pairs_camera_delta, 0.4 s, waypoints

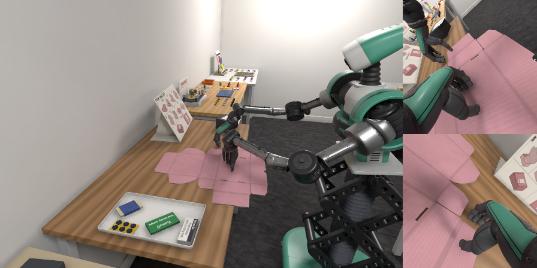R 136 60 1447, 19 91 36, -97 11 23, 52, tips 15 13 124, 21 80 125, 4 80 125, -12 80 121, -28 82 109. L 155 157 1243, -2 92 39, -15 39 -91, 45, tips 15 -16 124, 21 -76 125, 4 -75 125, -12 -76 122, -28 -79 109. Base. Camera 1437, 1 -92 -40

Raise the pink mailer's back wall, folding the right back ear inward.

R: position x=+1 y=+11 z=+2 rotation rx=+0.2 ry=+0.3 rz=-0.6 grip=+1 thumb thumb_x=+0 thumb_y=+0 thumb_z=+0 index index_x=+0 index_y=+0 index_z=+0 middle middle_x=+0 middle_y=+0 middle_z=+0 ring ring_x=+0 ring_y=+0 ring_z=+0 little little_x=+0 little_y=+0 little_z=+0 | L: position x=+0 y=+21 z=+5 rotation rx=-1.4 ry=-0.1 rz=-0.3 grip=-20 thumb thumb_x=+0 thumb_y=-7 thumb_z=-1 index index_x=+0 index_y=+4 index_z=+0 middle middle_x=+0 middle_y=+1 middle_z=+0 ring ring_x=+0 ring_y=+0 ring_z=+0 little little_x=+0 little_y=-1 little_z=+0 | base forward=+0 left=+0 turn_left=+0.0
